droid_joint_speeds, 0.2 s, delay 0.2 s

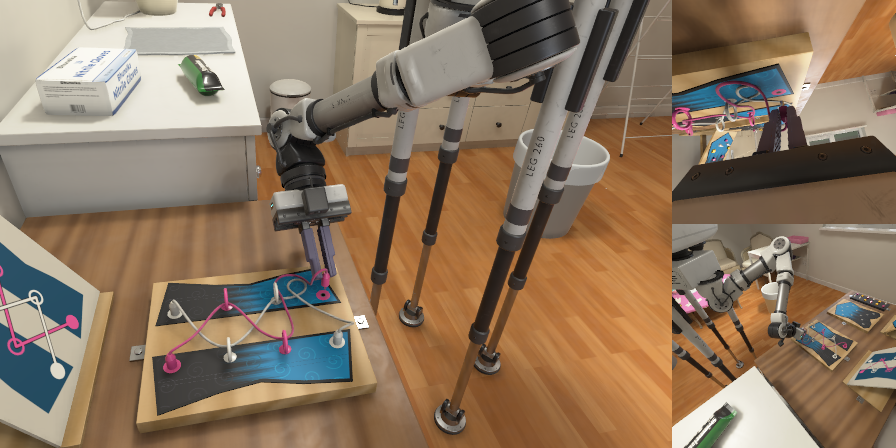R joints -40 114 115 136 113 102 24, 635 45 62, 39 67 -63, -87 50 -1, 10. Torso joints 594. Base. Camera 1027 369 505, -64 -50 -58, -65 76 6

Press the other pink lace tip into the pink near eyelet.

[0.01, -0.01, 0.02, -0.01, 0.02, 0.00, -0.01, 1.00, 0.000, 0.000, 0.000, 0.00]
